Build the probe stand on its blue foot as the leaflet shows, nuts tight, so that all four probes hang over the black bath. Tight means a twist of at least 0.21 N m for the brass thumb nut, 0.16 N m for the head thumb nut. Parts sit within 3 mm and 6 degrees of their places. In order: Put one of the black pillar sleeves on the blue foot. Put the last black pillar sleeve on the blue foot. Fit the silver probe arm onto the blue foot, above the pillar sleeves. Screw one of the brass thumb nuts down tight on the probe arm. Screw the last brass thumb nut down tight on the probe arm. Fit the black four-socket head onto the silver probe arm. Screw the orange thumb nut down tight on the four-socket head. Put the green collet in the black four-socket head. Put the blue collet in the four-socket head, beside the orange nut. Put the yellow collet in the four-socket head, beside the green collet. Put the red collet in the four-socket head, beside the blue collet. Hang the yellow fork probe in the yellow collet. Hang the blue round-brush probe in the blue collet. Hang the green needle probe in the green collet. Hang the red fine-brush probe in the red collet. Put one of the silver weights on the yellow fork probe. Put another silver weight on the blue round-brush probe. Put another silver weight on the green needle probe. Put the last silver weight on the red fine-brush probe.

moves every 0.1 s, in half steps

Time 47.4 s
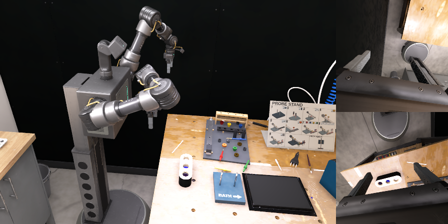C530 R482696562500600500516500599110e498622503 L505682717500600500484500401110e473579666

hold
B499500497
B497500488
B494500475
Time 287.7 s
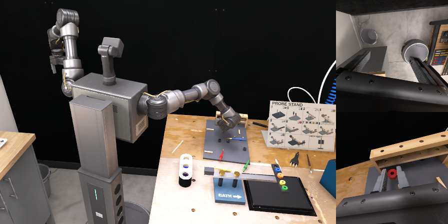C530 R600747650516544588598501482025e561667607 L319682684500600500592500461110e361579640

R514496467489512512500e515460484
R521492442481520521500e510444487
R529490423474528528500
R537488405468538533500
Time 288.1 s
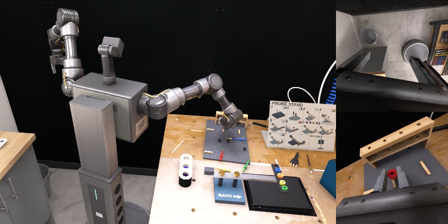C530 R605746636521559578593513465025e563657605 L319682683500600500592500461110e361578640

R540488397465546533500e480442514
R544486388464552531500e476450518
R545484387465556527500e475452517
R546484384466560522500
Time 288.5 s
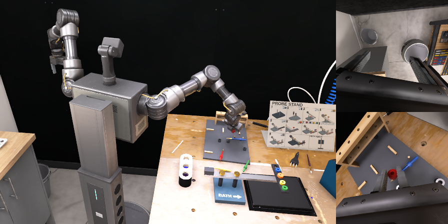C530 R614743613530581551569518430025e560646607 L319682684500600500592500461110e361579640

R546482384467562517500
R547480383469564510500
R544480383470564505500
R544478383472566501500
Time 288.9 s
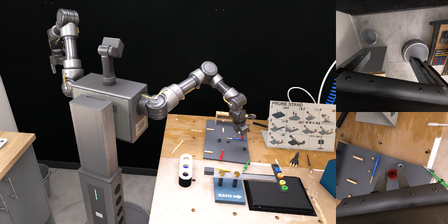C530 R623739589539591516530504405025e556641609 L319682684500600500592500461110e361579640

R544476386474566494500
R544476383474566488500
R544476383476564484500
R546474384478564477500
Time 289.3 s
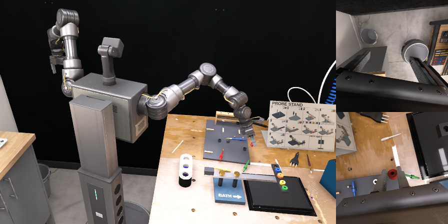C530 R632734564546587480482487402025e555644611 L319682684500600500592500461110e361579640

R544472386478562471500e507534502
R543472387478558466500
R543470387477554461500
R543470387479552457500
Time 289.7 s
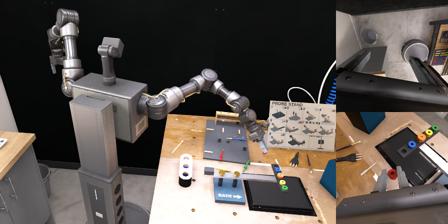C530 R640729543550572452445483418025e558653610 L319682684500600500592500461110e361579640

R544470391481548453500
R540472400484540453500
R532478417485532458500
R520494446489520472500
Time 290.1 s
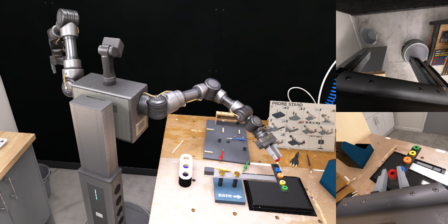C530 R647723522551549429420497440025e563665605 L319682684500600500592500461110e361579640

R510512475494508487500
R503512495498502494500
hold
hold
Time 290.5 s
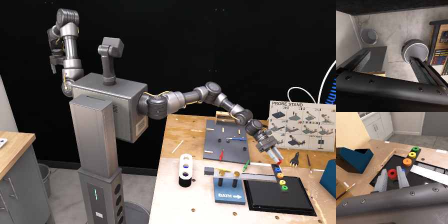C530 R649725519551544426417501444025e564670604 L319682684500600500592500461110e361579640

hold
R497506503
R497512505
R495514507498498501500
R495512507
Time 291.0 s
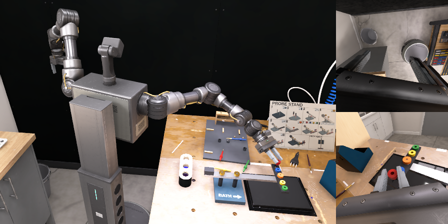C530 R648726520551544426417500444025e563672604 L319682684500600500592500461110e361579640

R497514503
R498516501
R500518500
R500518500
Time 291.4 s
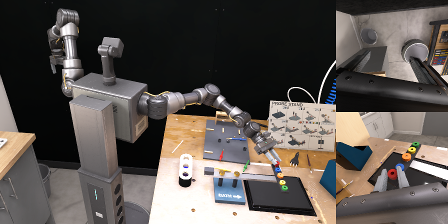C530 R647730521551544426418500443025e563674604 L319682684500600500592500461110e361579640

R500518500
R500518500
hold
hold
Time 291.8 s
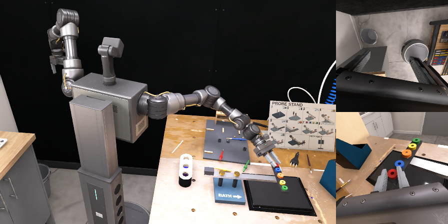C530 R648733520551544426418500443025e563677604 L319682684500600500592500461110e361579640

R500500500
hold
R500500500501500502514
R500500500501500502512
hold
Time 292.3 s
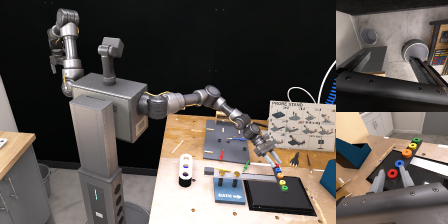C530 R648733521551545426418499443039e563676604 L319682684500600500592500461110e361579640

hold
R500496500
R497484500
R491470502503500503500
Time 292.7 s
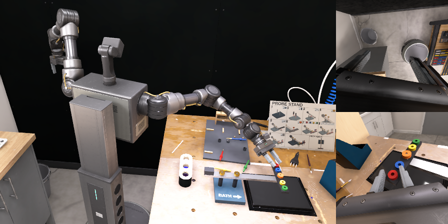C530 R647731520551545426418499443037e563675604 L319682684500600500592500461110e361579640

R472464508510498518500
R454468513520496536479
R443482517526494546500
R442496515530492551500e517390464
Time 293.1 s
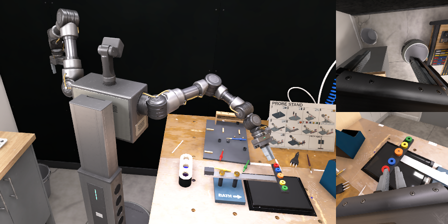C530 R638726524539566436422487439016e564658604 L319682684500600500592500461110e361579640

R443504517534490552500
R442508518537490555500
R436508521540488555500
R433506520541486554500
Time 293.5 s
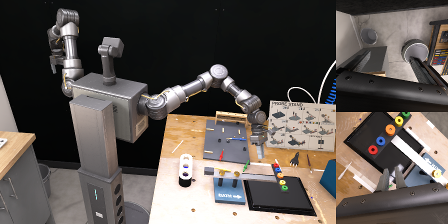C530 R625727528513591460434477428016e568639592 L319682684500600500592500461110e361579640

R430504523543484553500
R432504522541484551500
R436508523545484549500
R437512522546486547500
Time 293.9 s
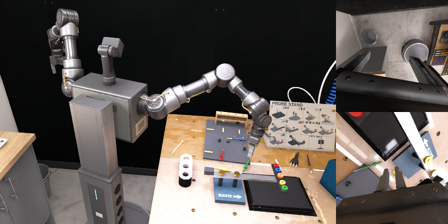C530 R611728533482598489451481415016e573630573 L319682684500600500592500461110e361579640

R440522520545486543500
R445536518541486539500
R451564516533490529500
R458586515525494523500
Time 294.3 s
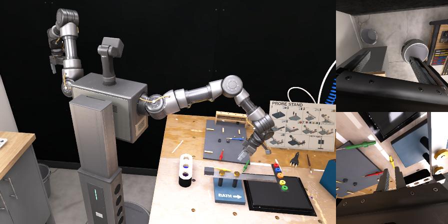C530 R600739537459590512462495408016e579636553 L319682683500600500592500461110e361579640

R468592512520496517500
R475586508516496513500
R483564504
R489542502504500502500
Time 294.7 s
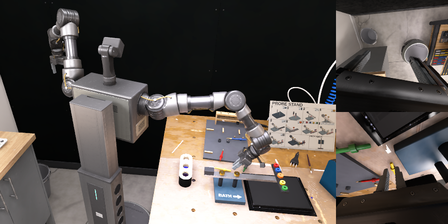C530 R596754538451585519464500407016e582650544 L319682683500600500592500461110e361579640

R494520502
hold
hold
hold
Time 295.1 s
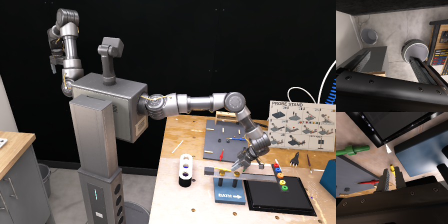C530 R595756538451585519464501407016e582652543 L319682684500600500592500461110e361579640

R491512505499500498500
R484526509497500497500
R481530508
R482526507
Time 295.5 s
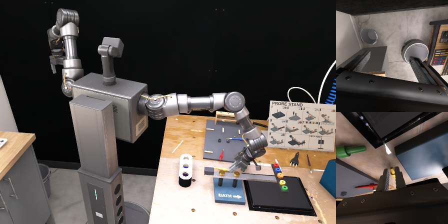C530 R592761540452586518464500407016e583654547 L319682684500600500592500461110e361579640

R491514505
hold
R500500500
R500500500500500500491
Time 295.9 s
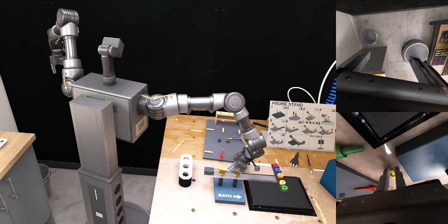C530 R591762540452586518464500407016e583654548 L319682683500600500592500461110e361579640

hold
hold
hold
R500498500
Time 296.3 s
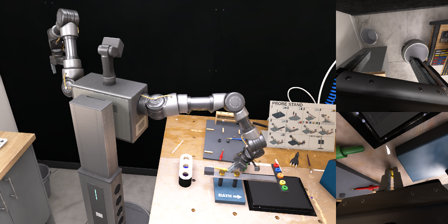C530 R591762540452586518464500407009e583655547 L319682684500600500592500461110e361579640

R500484500500500500497
R500470500
R499464498
R497466500
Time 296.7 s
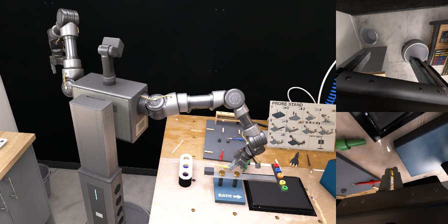C530 R591757540452586518464500407008e582651549 L319682684500600500592500461110e361579640

R500480500
R500494500
hold
hold
